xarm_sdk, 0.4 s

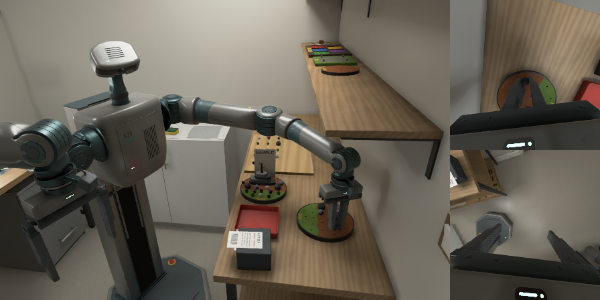R 434 -445 321, 0 0 -100, 0 -100 0, 128. L 809 211 62, -1 0 -100, -72 -70 0, 23. Base. Camera 975 -660 780, -52 73 -44, 83 55 -6
right.set_servo_cartesian([433.6, -445.1, 320.8, -179.9, 0.1, 0.0])
right.set_gripper_position(850)
left.set_servo_cartesian([808.9, 210.7, 62.0, 179.8, 0.4, -45.8])
left.set_gripper_position(152)
base.move(0.0, 0.0, 0.0)

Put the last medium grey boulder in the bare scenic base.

right.set_servo_cartesian([433.3, -444.3, 321.3, -179.9, 0.0, 0.0])
left.set_servo_cartesian([810.3, 209.9, 47.6, 179.9, 0.1, -46.2])
left.set_gripper_position(128)
